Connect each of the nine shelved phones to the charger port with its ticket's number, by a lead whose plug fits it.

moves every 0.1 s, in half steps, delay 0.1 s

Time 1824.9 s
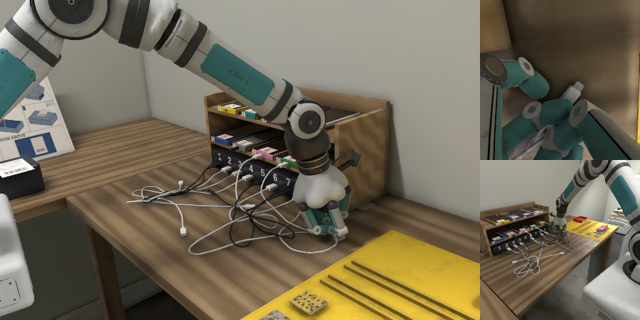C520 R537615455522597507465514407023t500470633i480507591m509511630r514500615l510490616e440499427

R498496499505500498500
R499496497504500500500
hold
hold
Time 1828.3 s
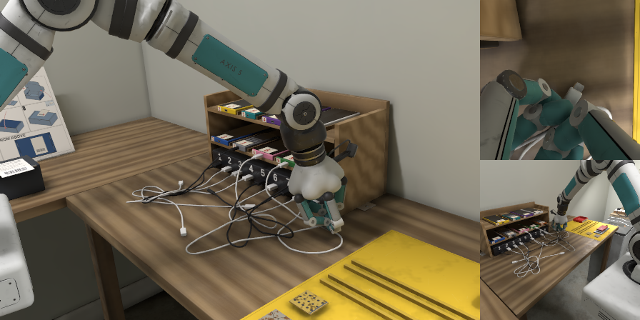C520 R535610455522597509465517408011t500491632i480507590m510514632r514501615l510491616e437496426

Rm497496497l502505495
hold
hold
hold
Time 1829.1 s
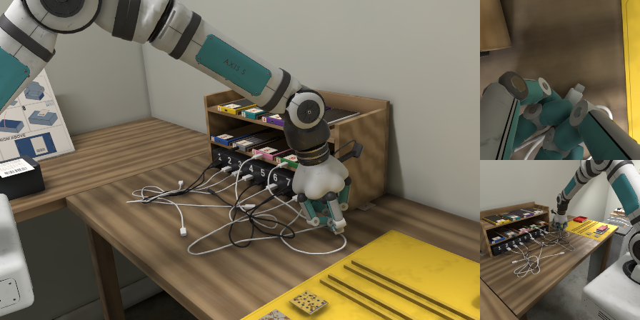C520 R538610454523597506455516412011t500491632i480507590m510515632r514501615l510491616e439498427

R539496476498528499500m498495496
R544494470498522499500
R549494465497518501500m498496497r499494495
R550496464497516501500t500507494
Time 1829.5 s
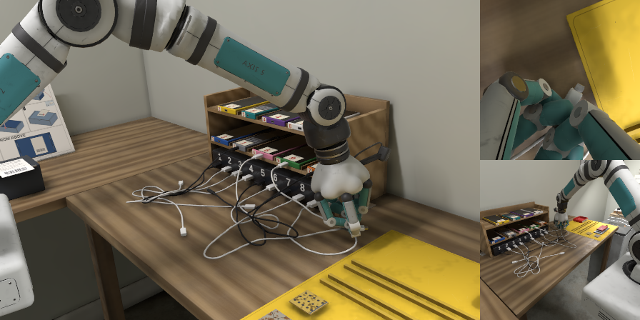C520 R548609448523597500440514421011t500492632i480507590m510515632r514501615l510491616e445504426

R550494464498514499500
R549494465498514499500
R539494471498512499500
R527496481498508499500r499494495
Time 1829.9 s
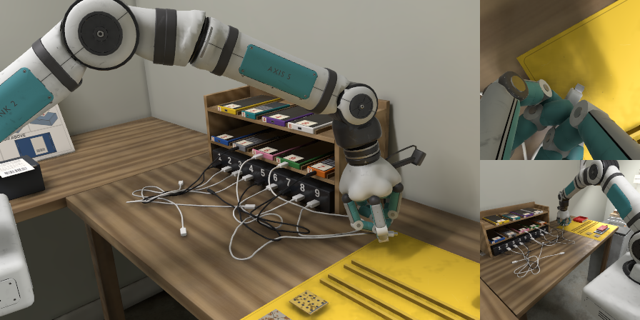C520 R558609441522597496433513427011t500492632i480507590m510515632r514501615l510491616e450510425

R513496489l502505495
hold
hold
Rr499494495
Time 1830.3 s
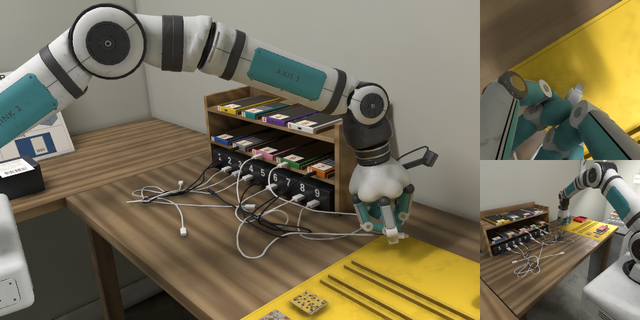C520 R561609439522597495431512429011t500492632i480507590m510515632r514501615l510491616e452513424

hold
Rt500507494m498496498
R493490501500498500500
R486474501500494500500t500508494
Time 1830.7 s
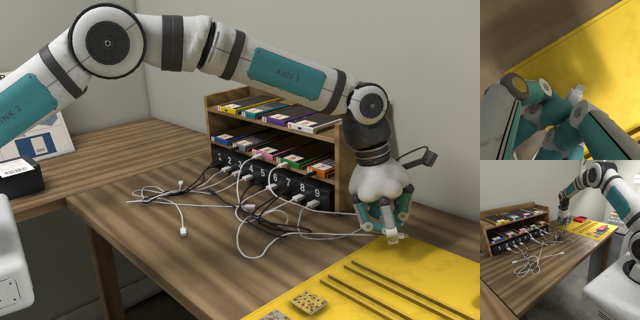C520 R560608439522597495431512428011t500492632i480507590m510515632r514501615l510491616e451513424

R475452504500488500500
R462432506500484500500
R456422510500480500500
R455422511502480501500
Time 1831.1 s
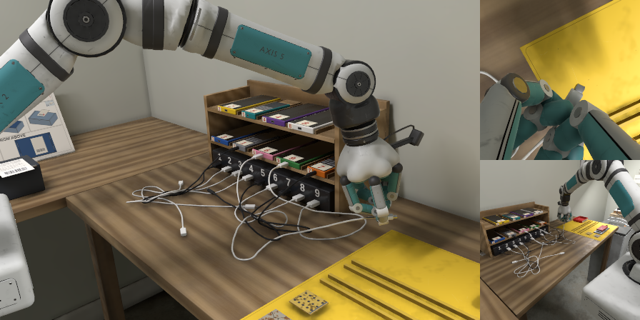C520 R554597440523597497439513422011t500493632i480507590m510516633r514501615l510491616e446505423

R455426516502478501500
R450432525500472500500m498496497
R447436534500468500500
R445440538500466500500
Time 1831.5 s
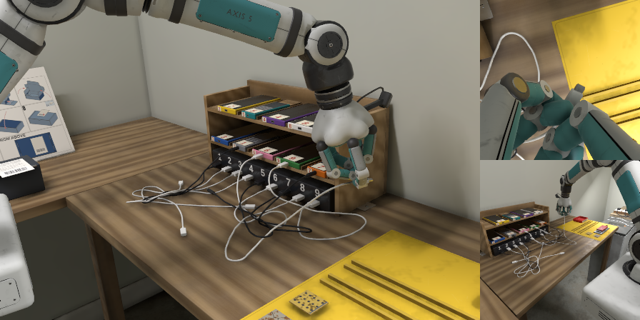C520 R542580446524597503458513410011t500493633i480507590m510516633r514501615l510491616e432491422

R445442538501466498500r499494495l502505495
R445442538501466498500
R444452542500466500500
R445468549498466499500r499494495
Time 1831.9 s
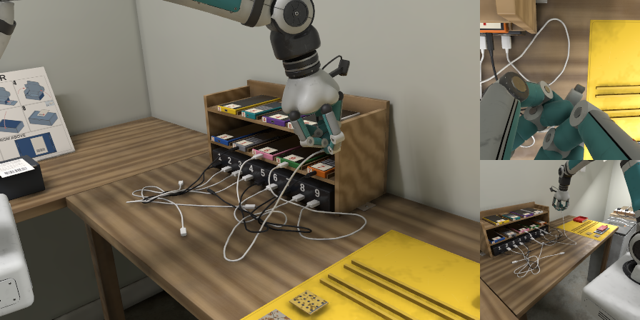C520 R532569454524597509480514403010t500493633i479507590m510516632r514502615l510491616e423485422

R445484558497466498500
R444494563497466498500
R443500565497466498500
R445500566497464498500
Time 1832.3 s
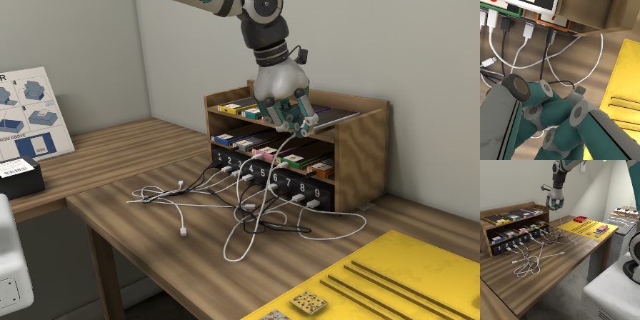C520 R519566468523597512506511401011t500493632i479507590m510516633r514502615l510491616e414481423

R461498561497470498500
R488496555499478497500
R510504544501488498500
R522518531500496500500
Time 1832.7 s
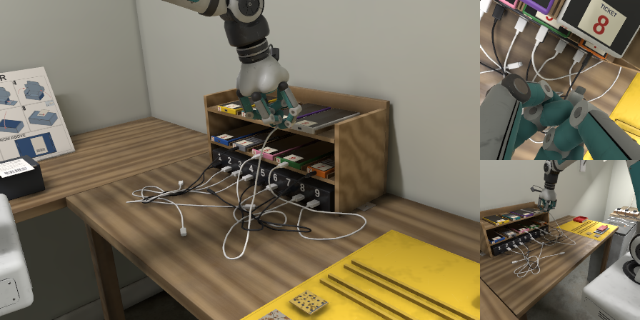C520 R513566481522596514526508404011t500493632i479507590m510516633r514502615l510491616e411480426

R523526517
R514524508
R503516502
hold
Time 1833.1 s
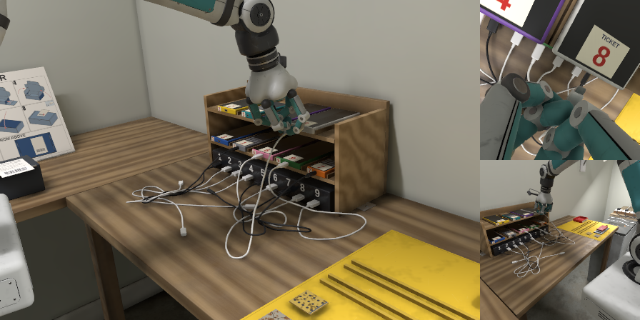C520 R517572485522597514527508404011t500493632i479507590m510516633r514502615l510491616e417483430

hold
Rm498496498
hold
hold
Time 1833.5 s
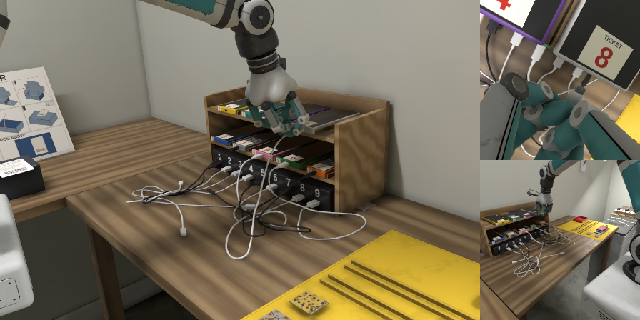C520 R517572485522597514527508404011t500493632i479507590m510516633r514502615l510491616e417484430

hold
hold
hold
hold
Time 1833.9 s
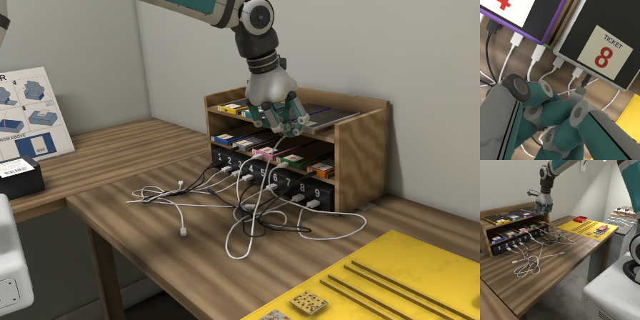C520 R517572485522597514527508404011t500493632i479507590m510516633r514502615l510491616e417483430

hold
hold
hold
hold
hold
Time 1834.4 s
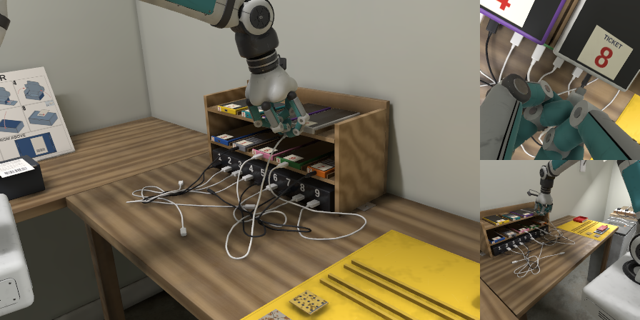C520 R517572485522597514527508404011t500494632i479507590m510516633r514502615l510491616e417483430

hold
hold
R504498500494496506500
R508498502488494509500
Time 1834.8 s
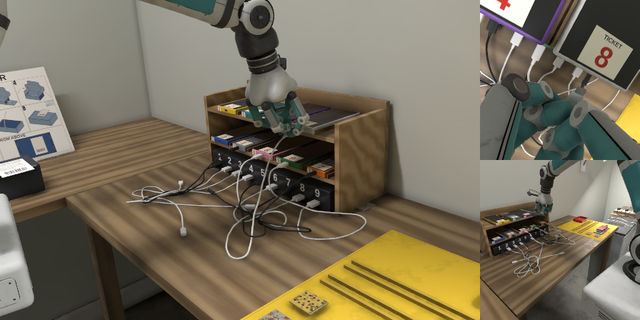C520 R517572485521597514527508404011t500494632i479507590m510516633r514502615l510491616e417483430

R511498504485494510500
R510498503485494510500m498497498
R504498500492496507500
R499498497496498503500m498497498
